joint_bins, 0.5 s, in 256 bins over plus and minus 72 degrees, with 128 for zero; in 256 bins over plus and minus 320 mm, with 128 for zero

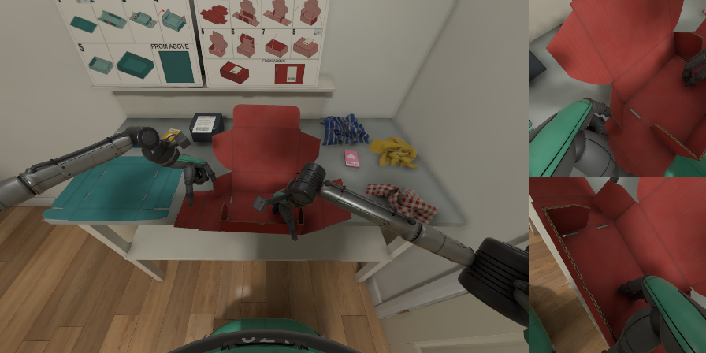R joints 40 35 -62 111 36 -81 39, 394 -56 835, -27 -12 -96, 88 38 -30, 96, tips 15 -12 123, 21 104 125, 4 109 125, -13 107 121, -29 105 102. L joints 60 53 -70 90 88 -62 14, 473 182 875, -46 -22 -86, -84 41 34, 72, tips 15 13 123, 15 -105 124, 6 -44 75, -10 -41 66, -21 -39 59. Torso joints 307. Base. Head 0 45. Camera 105 1 1361, 66 0 -75, 0 -100 0

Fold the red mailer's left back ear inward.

128 128 128 128 128 128 128 255 128 128 128 128 128 128 128 127 128 128 128 128 128 128 128 133 107 125 120 118 122 145 191 128 128 128 128 128 128 128 128 128 128 128 128 128 128 128 128 128 128 128 128 128
